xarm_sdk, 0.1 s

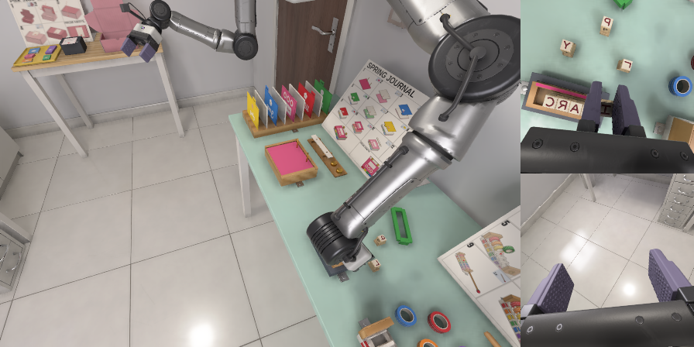R 446 -296 1081, 76 42 -50, 48 -88 -1, 94. L 162 597 877, -60 2 -80, 3 100 0, 17. Base. Camera 487 732 1431, -32 -61 -73, -88 47 -1
right.set_servo_cartesian([445.7, -295.6, 1081.4, -178.8, -60.0, 27.4])
right.set_gripper_position(850)
left.set_servo_cartesian([162.2, 596.7, 877.2, -179.8, -37.0, 178.1])
left.set_gripper_position(152)
base.move(0.0, 0.0, 0.0)

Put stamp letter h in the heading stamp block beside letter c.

left.set_servo_cartesian([162.5, 584.9, 879.2, -179.8, -37.0, 187.6])
left.set_gripper_position(0)
